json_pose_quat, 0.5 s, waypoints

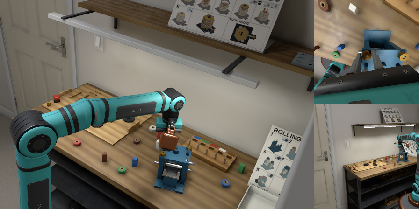R 629 -156 161, 0 0 -100, 67 -75 0, 30. Base. Camera -253 -735 1014, 68 51 -53, 64 -77 9
{"arm": {"position": [0.629, -0.156, 0.161], "rotation": [0.001, -0.934, -0.356, -0.001], "gripper": 0.030}, "base": [0.000, 0.000, 0.000]}

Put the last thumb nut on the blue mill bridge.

{"arm": {"position": [0.629, -0.155, 0.176], "rotation": [0.002, -0.935, -0.355, -0.001], "gripper": 0.031}}
